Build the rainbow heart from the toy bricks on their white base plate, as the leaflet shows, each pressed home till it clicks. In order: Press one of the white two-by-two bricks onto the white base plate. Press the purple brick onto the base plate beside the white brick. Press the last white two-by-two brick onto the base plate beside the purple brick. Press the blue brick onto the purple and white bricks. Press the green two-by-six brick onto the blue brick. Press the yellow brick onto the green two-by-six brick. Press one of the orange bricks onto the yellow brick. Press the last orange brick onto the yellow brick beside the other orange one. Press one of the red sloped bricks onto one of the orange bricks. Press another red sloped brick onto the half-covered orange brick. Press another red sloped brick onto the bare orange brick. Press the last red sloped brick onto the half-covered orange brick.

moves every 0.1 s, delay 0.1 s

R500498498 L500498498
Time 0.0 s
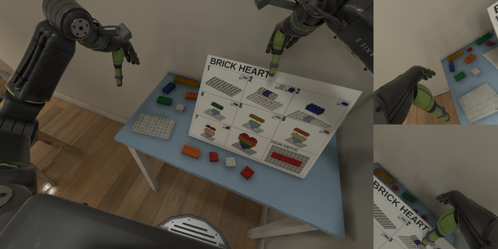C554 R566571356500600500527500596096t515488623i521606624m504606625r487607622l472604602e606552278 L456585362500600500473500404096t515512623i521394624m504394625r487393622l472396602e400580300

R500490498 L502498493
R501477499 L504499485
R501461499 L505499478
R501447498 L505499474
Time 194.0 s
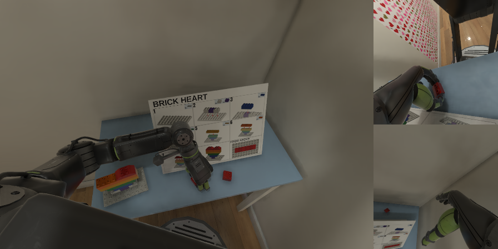C554 R566526355500600500527500596096t515488623i521606624m504606625r487607622l472604602e593524281 L511659298499600510441492580039t515480624i523426625m506425625r490460566l478461559e428608296

Lt500495500i500504501m500505500
L500500499t500494500i500504500
L500501499i500505500m500505500
Lt500496500i500506500m500505500
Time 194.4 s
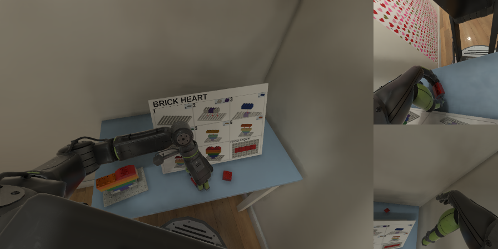C554 R566526355500600500527500596096t515488623i521606624m504606625r487607622l472604602e593524281 L511659298499600510441492580033t515477624i523428626m506429626r490460566l478461560e428608296

L499501500t500496500m500505500
Lt500499500i500506500m500506500
Li500503499m500502499
Lt500493499i500504499m500503499r500500499l501500499
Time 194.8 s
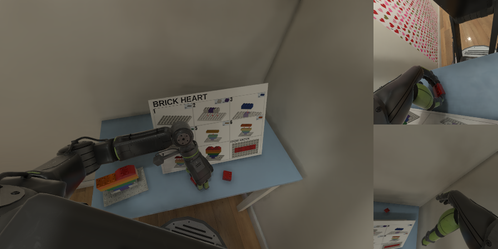C554 R566526355500600500527500596096t515488623i521606624m504606625r487607622l472604602e593524282 L511659298499600509441492580029t515477625i524432626m506433626r490460566l478461560e428608296

L499499500t501487497i499504499m500504498r500500497l501500497
L499486500t501485497i499506499m500505498
L499469499m500506498r500500497
L500453499501501500500i499508498m500507497r500500497l500500498
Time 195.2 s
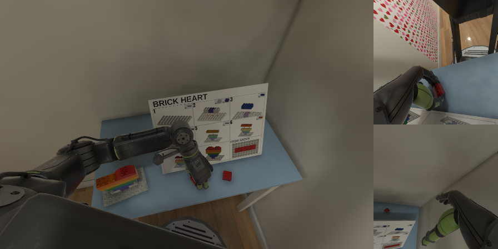C554 R566526355500600500527500596096t515488623i521606624m504606625r487607622l472604602e593524281 L511655298499600510441492580027t515475624i523432626m506432626r490460563l479461557e427606298

L498443498500503500500t501487497l500500498
L488441498500504500500r500500497l500499498
L474446496500505501500r500500497l501499498
L458461494500506501500
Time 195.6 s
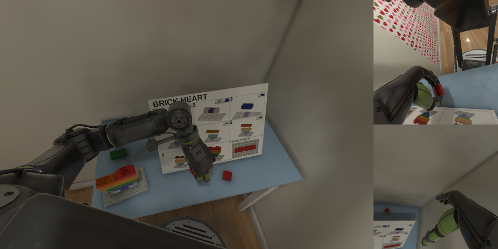C554 R566526355500600500527500596096t515488623i521606624m504606625r487607622l472604602e592524281 L507631297500599511445491583027t515475624i523433626m506433625r490460560l479460555e424598304

L445475493499506500500r500499497l500499498
L438486492499506500500
L437492492500506501500
L437494492500506501500r499499499l500499498
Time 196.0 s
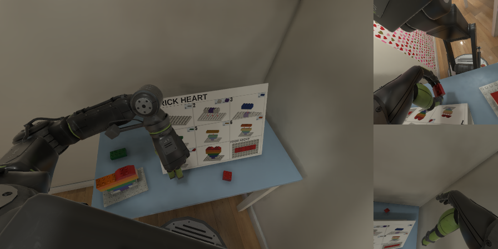C554 R566526355500600500527500596096t515488623i521606624m504606625r487607622l472604602e593524281 L483621295501599511452491587027t515475624i523433626m507433625r491459557l479459552e402588296

L437494492499506501500
L438495492499506501500
L439497492500505501500m499507498r500498499
L447503493500504500500
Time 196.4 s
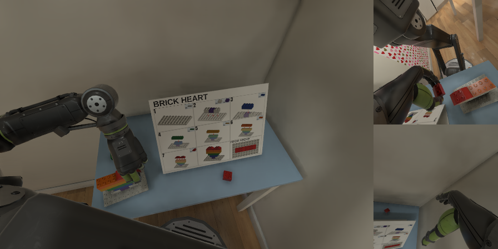C554 R566526355500600500527500596096t515488623i521606624m504606625r487607622l472604602e593524281 L456619292501599510460491591027t515475624i523433626m506433625r490458556l478458551e380566279

L457509495500503500500
L474515497500502501500
L488517498
L496511499
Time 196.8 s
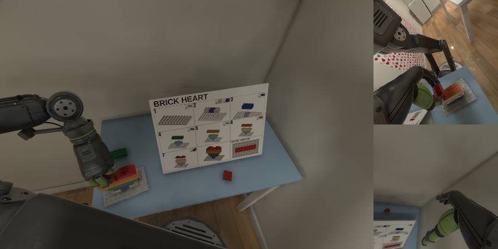C553 R567526356500600500527500596096t515488623i521606624m504606625r487607622l472604602e593524282 L440624291502599510464491593027t515475624i523433626m506433625r490457556l478458550e375553272

hold
hold
hold
hold
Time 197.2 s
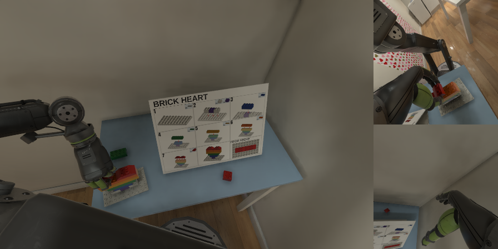C554 R567526356500600500527500596096t515488623i521606624m504606625r487607622l472604602e593524281 L439626291501599510464491593027t515475624i523433626m506433625r490457556l478458550e375553271

hold
hold
L502498499
hold
hold
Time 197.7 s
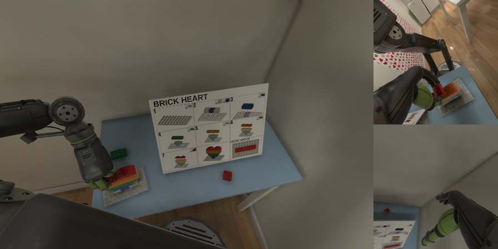C554 R567526356500600500527500596096t515488623i521606624m504606625r487607622l472604602e593524282 L440626291501599510464491593027t515475624i523433626m506433625r490457556l478458550e375553271

hold
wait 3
L501506500498502501500
L501512502496503501500
L501513502497502501500
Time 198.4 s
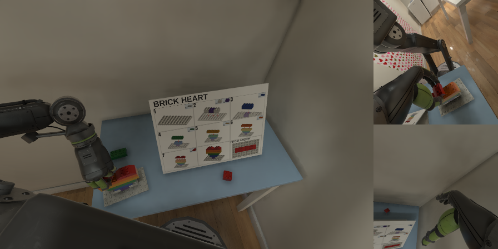C553 R567526356500600500527500596096t515488623i521606624m504606625r487607622l472604602e593524282 L440628291501600508466493594027t515475624i523433626m506433625r490457556l478458550e376558273

L501510500
L502505499
L501501499
hold
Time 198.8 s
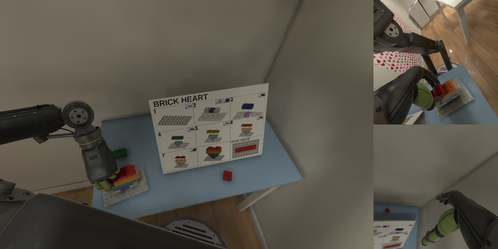C554 R567526355500600500527500596096t515488623i521606624m504606625r487607622l472604602e593524281 L440632292500600506467494594027t515475624i523433626m506433625r490457556l478458550e377561274

hold
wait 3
L501499499
L502500499
L502501499
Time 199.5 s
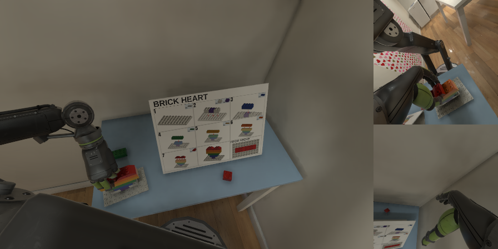C554 R567526355500600500527500596096t515488623i521606624m504606625r487607622l472604602e593524282 L440632292500600506467494594027t515475624i523433626m506433625r490457556l478458550e377561274

L502501498499501500500
L501501498
L501502499500500500500
hold
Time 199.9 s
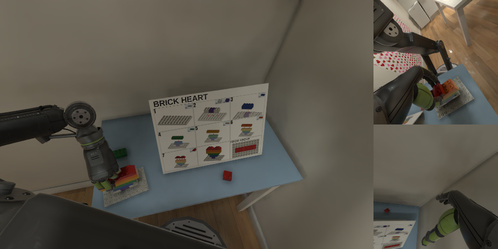C554 R567526356500600500527500596096t515488623i521606624m504606625r487607622l472604602e593524282 L440633292500600506468495594027t515475624i523433626m506433625r490457556l478458550e377562274

hold
L500501499t500486496i500507498m500506498
hold
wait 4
L500504499t501478494i499511497m500509497r500501501l500501501
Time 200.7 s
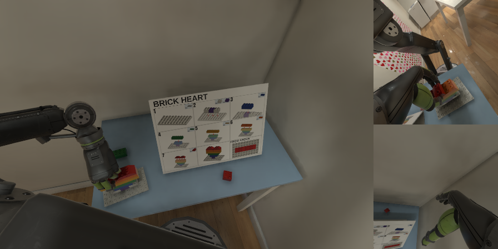C554 R567526356500600500527500596096t515488623i521606624m504606625r487607622l472604602e593524282 L440633292500600506467495594027t515475624i524433625m506433625r490457556l478458550e377562274

L501508499500500501500t502469489i498515496m500514495
L501509499500500502500t502468489
L501509500499500502500i498515495r500499499
L501509500t503469489i498516495m499515494l500499500
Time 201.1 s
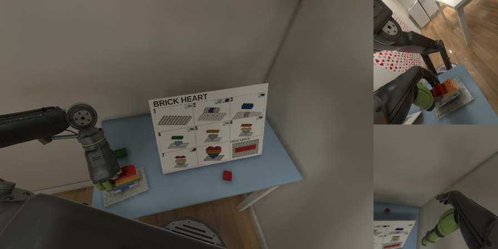C553 R566526356500600500527500596096t515488623i521606624m504606625r487607622l472604602e593524282 L440634292499600505467494594026t515474624i524434625m507434625r490458557l478459551e377564275

L500509500
L500509500501500499500
L499508500501500498500
L499504500501500498500
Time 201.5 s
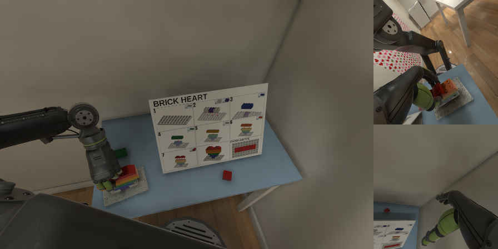C553 R567526356500600500527500596096t515488623i521606624m504606625r487607622l472604602e593524282 L440634292499600505467495594025t515475624i524434625m506434624r490457556l478458551e377564275

L500500499
L500500499
hold
hold
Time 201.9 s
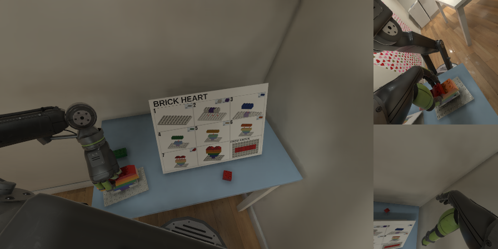C554 R566526356500600499527500596096t515488623i521606624m504606625r487607622l472604602e593524282 L440634292501600506467495594026t515475624i524434625m506434625r490457556l478458551e377563274

hold
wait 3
L500500499t501484496i499508498m500507498
L500499499t500501500i500501500m500501500
Lt500502500i500498500m500498500
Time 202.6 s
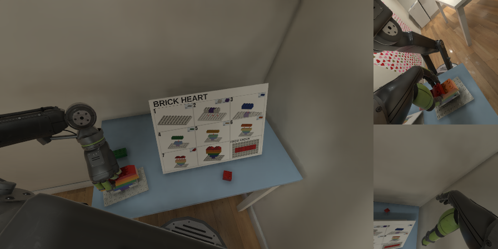C554 R567526356500600500527500596096t515488623i521606624m504606625r487607622l472604602e593524282 L440634292501600506467495594027t515476624i524433625m507434625r490457556l478458551e377563274

Lt500504500i500496500m500496500
L501499499t500508500i500489500m500490500r500501502l500501501
L501496499t500508500m500490500r500500504l501502505
L501483499t500505500m500493500r500501504l500501503
